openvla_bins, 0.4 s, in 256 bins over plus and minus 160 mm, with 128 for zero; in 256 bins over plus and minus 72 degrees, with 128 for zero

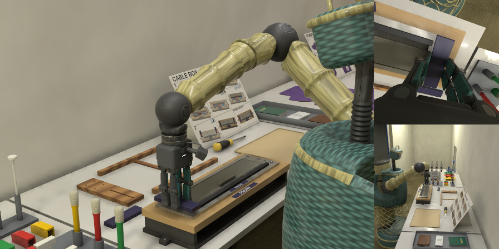R -27 183 1377, 3 95 30, -61 26 -75, 35. Base. Camera 698, -2 -95 -30

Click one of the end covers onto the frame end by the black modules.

128 135 130 128 128 128 58 128 128 128
